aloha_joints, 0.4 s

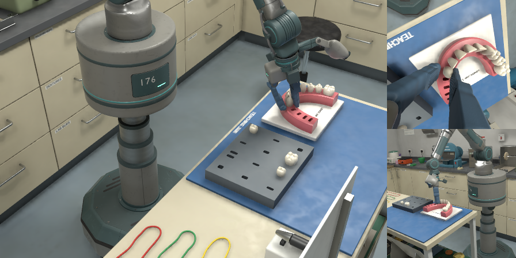R joints -16 42 99 23 32 20, 599 220 950, 9 24 -97, 36 90 26, 25. Torso joints 255. Base. Camera 1408 -689 1767, -65 45 -61, 57 82 0
[-0.285, 0.726, 1.732, 0.400, 0.559, 0.342, 0.28, 0.255, 0.000, 0.000, 0.000]

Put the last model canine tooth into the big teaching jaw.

[-0.286, 0.716, 1.730, 0.392, 0.570, 0.352, 0.36, 0.255, 0.000, 0.000, 0.000]
